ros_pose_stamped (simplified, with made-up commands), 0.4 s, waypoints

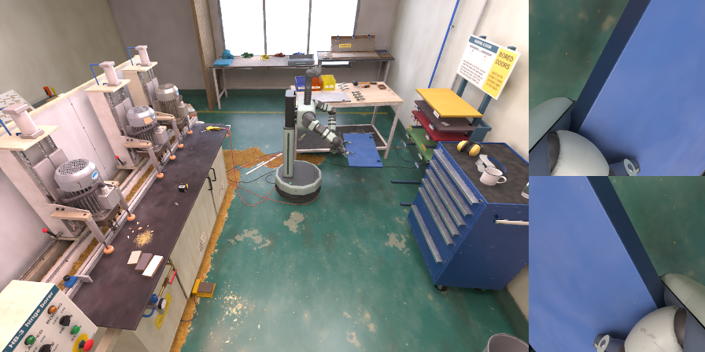R 533 -85 575, 97 17 16, 16 0 -99, 12, tips 13 30 102, 17 55 105, 4 55 104, -10 54 101. L 533 92 578, 97 -18 14, -15 -3 99, 12, tips 12 -29 102, 18 -54 105, 4 -54 104, -11 -53 100. Base. Camera 16 -2382 2047, -13 78 -61, 99 13 -4
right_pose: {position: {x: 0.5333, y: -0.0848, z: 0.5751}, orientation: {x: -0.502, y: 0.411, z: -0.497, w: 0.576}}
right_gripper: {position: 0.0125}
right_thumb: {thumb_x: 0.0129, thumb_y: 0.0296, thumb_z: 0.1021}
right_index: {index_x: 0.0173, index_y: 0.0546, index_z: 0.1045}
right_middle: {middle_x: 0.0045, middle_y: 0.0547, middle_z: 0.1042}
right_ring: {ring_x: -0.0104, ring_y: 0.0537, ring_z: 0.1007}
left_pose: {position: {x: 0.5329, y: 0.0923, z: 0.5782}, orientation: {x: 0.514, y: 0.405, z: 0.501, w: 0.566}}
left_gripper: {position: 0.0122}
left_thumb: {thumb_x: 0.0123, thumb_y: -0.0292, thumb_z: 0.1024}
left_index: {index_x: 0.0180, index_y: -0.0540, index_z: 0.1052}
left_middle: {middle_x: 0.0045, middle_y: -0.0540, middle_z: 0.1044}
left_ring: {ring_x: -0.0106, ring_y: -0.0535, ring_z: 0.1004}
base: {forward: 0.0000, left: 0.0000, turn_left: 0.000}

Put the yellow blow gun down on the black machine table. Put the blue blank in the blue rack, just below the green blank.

right_pose: {position: {x: 0.5349, y: -0.0850, z: 0.5776}, orientation: {x: -0.491, y: 0.406, z: -0.501, w: 0.585}}
right_gripper: {position: 0.0000}
right_thumb: {thumb_x: 0.0157, thumb_y: 0.0516, thumb_z: 0.0921}
right_index: {index_x: 0.0171, index_y: 0.0277, index_z: 0.0907}
right_middle: {middle_x: 0.0046, middle_y: 0.0415, middle_z: 0.0991}
right_ring: {ring_x: -0.0097, ring_y: 0.0455, ring_z: 0.0977}
left_pose: {position: {x: 0.5341, y: 0.0920, z: 0.5807}, orientation: {x: 0.506, y: 0.399, z: 0.505, w: 0.575}}
left_gripper: {position: 0.0000}
left_thumb: {thumb_x: 0.0140, thumb_y: -0.0552, thumb_z: 0.0893}
left_index: {index_x: 0.0161, index_y: -0.0250, index_z: 0.0892}
left_middle: {middle_x: 0.0043, middle_y: -0.0371, middle_z: 0.0955}
left_ring: {ring_x: -0.0101, ring_y: -0.0472, ring_z: 0.0983}
base: {forward: 0.0565, left: 0.0011, turn_left: 0.003}
